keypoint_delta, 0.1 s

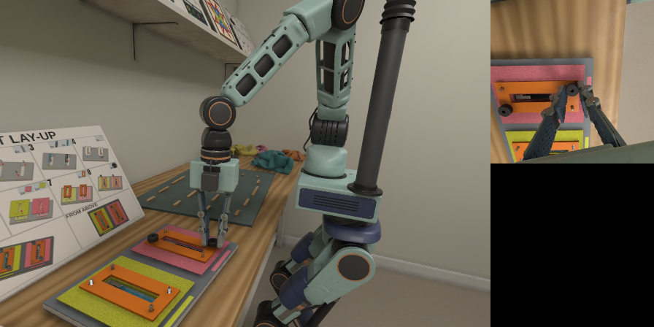R -55 304 508, 0 100 0, 99 0 -13, 23. Base. Camera 359, 2 24 97, 100 -6 0

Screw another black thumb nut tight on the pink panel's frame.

R501503500510500516486500484 B500500500
